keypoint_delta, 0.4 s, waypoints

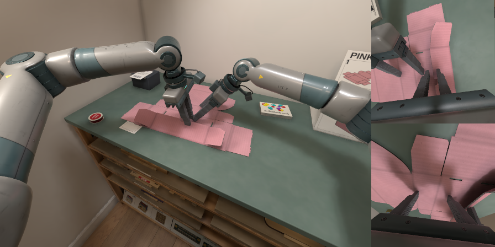R 60 405 565, -54 81 23, -39 0 -92, 94. L 13 376 473, 23 96 12, -38 21 -90, 23. Base. Head 12 40. Camera 425, 0 64 77, 100 0 0

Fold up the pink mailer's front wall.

R496513500504503503502502494 L501520505503499504499500496 B500500500
